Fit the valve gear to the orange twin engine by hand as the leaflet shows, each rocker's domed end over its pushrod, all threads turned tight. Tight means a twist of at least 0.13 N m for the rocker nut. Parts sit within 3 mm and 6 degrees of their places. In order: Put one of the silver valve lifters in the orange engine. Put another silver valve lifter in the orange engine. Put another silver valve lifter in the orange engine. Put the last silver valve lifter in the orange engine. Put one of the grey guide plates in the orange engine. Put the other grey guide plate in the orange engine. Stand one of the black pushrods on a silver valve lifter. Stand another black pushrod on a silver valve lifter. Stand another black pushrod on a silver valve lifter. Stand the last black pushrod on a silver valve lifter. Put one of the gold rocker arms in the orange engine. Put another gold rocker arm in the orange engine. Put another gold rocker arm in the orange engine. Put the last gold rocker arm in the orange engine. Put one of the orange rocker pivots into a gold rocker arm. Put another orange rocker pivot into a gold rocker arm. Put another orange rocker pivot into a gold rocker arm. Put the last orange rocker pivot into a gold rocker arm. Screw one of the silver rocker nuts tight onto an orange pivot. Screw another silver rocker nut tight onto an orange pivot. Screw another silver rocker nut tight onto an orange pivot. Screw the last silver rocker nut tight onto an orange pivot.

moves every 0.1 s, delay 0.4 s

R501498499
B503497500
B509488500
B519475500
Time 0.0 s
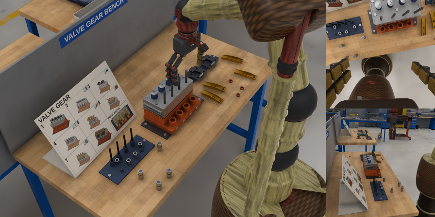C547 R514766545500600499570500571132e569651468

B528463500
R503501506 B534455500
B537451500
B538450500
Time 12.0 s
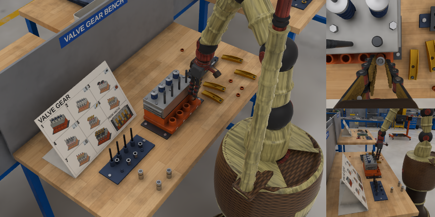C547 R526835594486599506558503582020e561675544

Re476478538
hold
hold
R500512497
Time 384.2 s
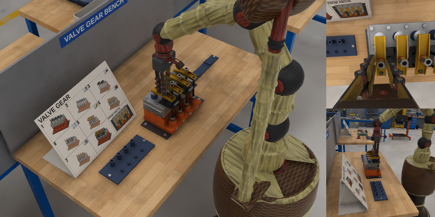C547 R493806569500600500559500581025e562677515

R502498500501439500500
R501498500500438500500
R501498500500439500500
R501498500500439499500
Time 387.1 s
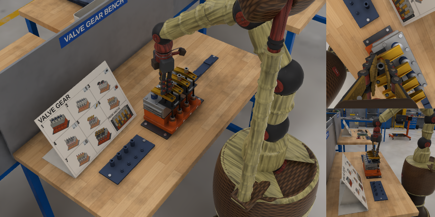C547 R493806569500600500464500593016e562677515

R502498499499561501500
R502498499499562501500
R502498499499562501500
R502498499500561501500
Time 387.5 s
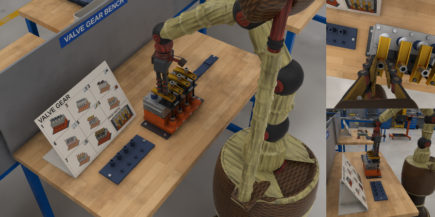C547 R493806569500600500547500588016e562677515

R501498499500561501500
R501498499499561501500
R501498499499561501500
R501498499499561501500
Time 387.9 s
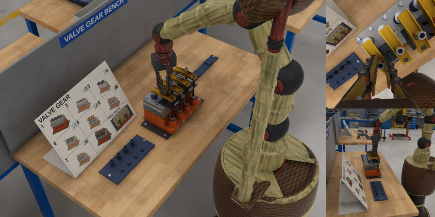C547 R493806569500600500597500523016e562677515

R501498499500561501500
R501498499500562501500
R501498499500562501500
R500498499500561501500
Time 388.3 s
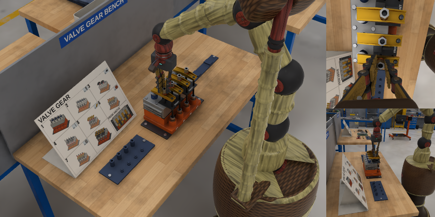C547 R493806569501600500582500443016e562677515

R500498500500557501500
R500498500500538501500
hold
hold
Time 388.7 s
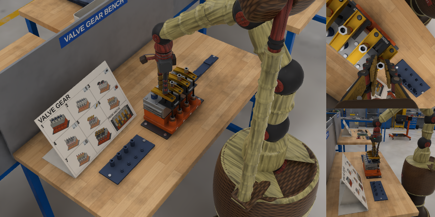C547 R493806569501600500510500401016e562677516

hold
R501498500500500501510
R501498500500500501509
hold
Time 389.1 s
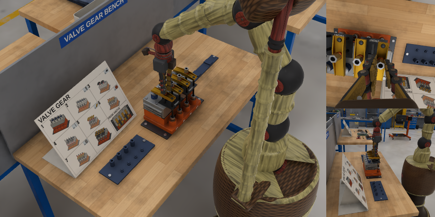C547 R493806569501600500457500410016e561678516

hold
hold
hold
R501499500500487500500
R501499500501463500500
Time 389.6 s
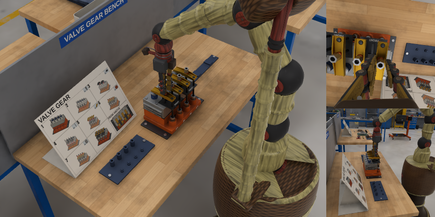C547 R493806569500600500457500410026e562678516

R501498500501445500500
R502498500500438500500
R502498500500437500500
R502499500500436500500
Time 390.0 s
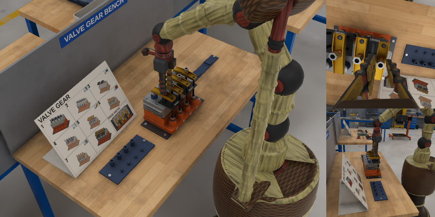C547 R493806569500600500468500405025e562678516

R501499500500437500500
R501499500501437499500
R501498500501437499500
R502498500500437500500
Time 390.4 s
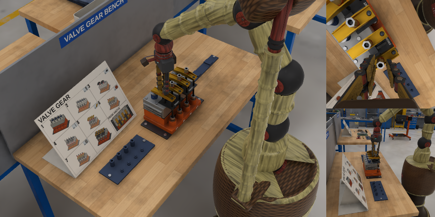C547 R493806569500600500540500408025e562677515

R502498500500437500500
R502499500500437500500
R501498500500437500500
R501499500500437499500
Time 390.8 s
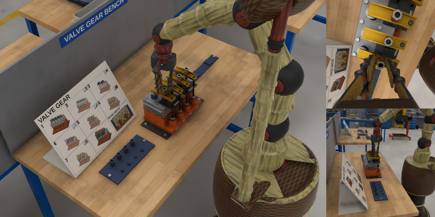C547 R493806569500600501599500483025e562677515

R501498500501436500500
R502499500501436500500
R502498500500437500500
R502499500500437499500
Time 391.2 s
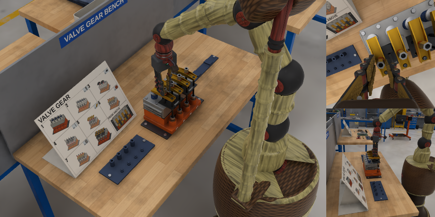C547 R493806569500600500583500556025e562677516

R501498500500437500500
R501498500501437500500
R501498500501437500500
R502499500501437500500
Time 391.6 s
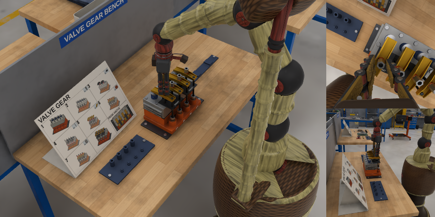C547 R493806569500600500509500600025e562677516

R501499500500437500500
R501498500500437500500
R501498500500450500500
R502498500500473500500
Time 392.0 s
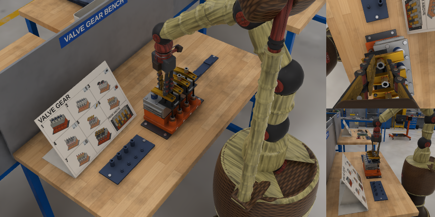C547 R493806569500600500422500563025e562677516

hold
hold
hold
R501499500500500500484
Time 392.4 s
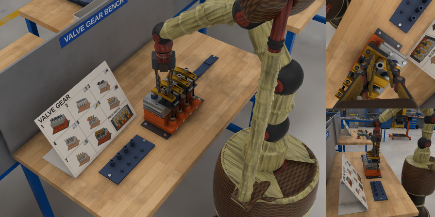C547 R493806569500600500400500497025e562678516

hold
hold
hold
hold
hold
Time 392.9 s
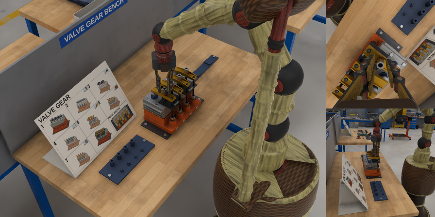C547 R493806569500600500401500490025e561678516

hold
hold
R501498500500513500500
R501498500500537500500
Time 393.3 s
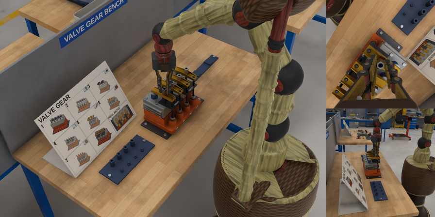C547 R493806569500600499401500490017e561678516

R501498500500555501500
R501498500500562501500
R501498500500563501500
R501498500500563500500
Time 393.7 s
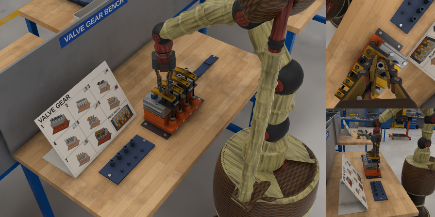C547 R493807569501600499400501501016e561678516

R501498500500563501500
R501498500500564501500
R501498500500564501500
R501498500500563501500
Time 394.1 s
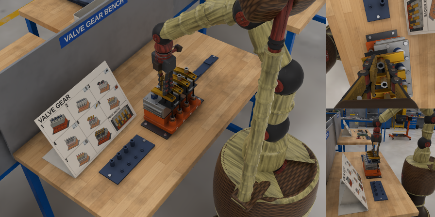C547 R493807569500600500435500576016e561678516

R501498500500563501500
R501498500500563501500
R501498500500563501500
R501498500500563501500
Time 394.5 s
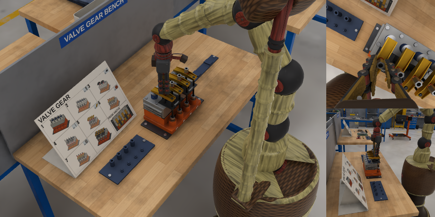C547 R493807569501600500517500599016e561678516

R501498500500564501500
R501498500500564501500
R501498500500563501500
R501498500500563501500
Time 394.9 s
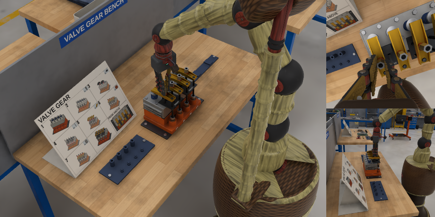C547 R493807569501600500586499550016e561678516

R501498500500563501500
R501498500500563501500
R501498500501563501500
R501498500501564501500
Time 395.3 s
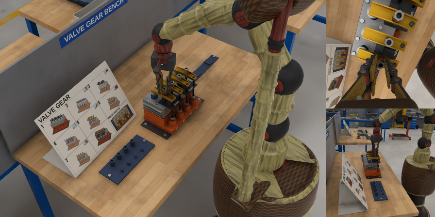C547 R493807569501600500594499465016e561678516

R501498500500564501500
R501498500500563501500
R501498500500550501500
R501498500500527501500
